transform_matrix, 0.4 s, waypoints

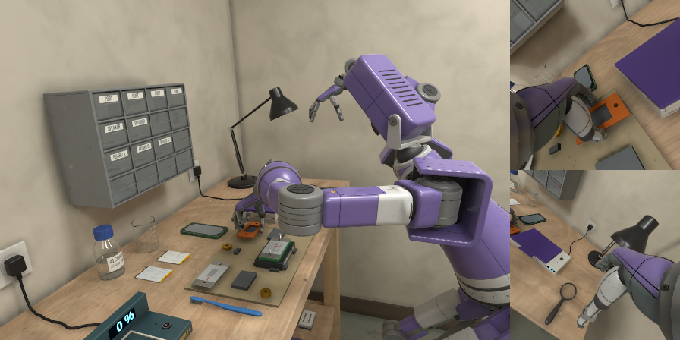R 377 -423 313, 0 0 -100, 100 0 0, 96, tips 15 -12 123, 21 106 124, 4 106 125, -13 107 122. L 584 35 27, 0 -1 -100, -100 10 0, 51, tips 15 -13 124, 24 -79 126, 7 -79 125, -10 -41 59. Base. Camera 248 986 497, 30 -92 -26, -96 -29 -8
right matrix: 0.000 1.000 0.000 0.377 1.000 0.000 0.000 -0.423 0.000 0.000 -1.000 0.313; gripper: 0.096; thumb: 0.015 -0.012 0.123; index: 0.021 0.106 0.124; middle: 0.004 0.106 0.125; ring: -0.013 0.107 0.122
left matrix: -0.097 -0.995 -0.001 0.584 -0.995 0.097 -0.005 0.035 0.005 0.001 -1.000 0.027; gripper: 0.051; thumb: 0.015 -0.013 0.124; index: 0.024 -0.079 0.126; middle: 0.007 -0.079 0.125; ring: -0.010 -0.041 0.059
base: 0.000 0.000 0.000

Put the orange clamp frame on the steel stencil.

left matrix: -0.096 -0.995 -0.001 0.582 -0.995 0.096 -0.005 0.038 0.005 0.001 -1.000 0.068; gripper: 0.036; thumb: 0.016 -0.031 0.122; index: 0.023 -0.069 0.125; middle: 0.006 -0.070 0.123; ring: -0.010 -0.043 0.055
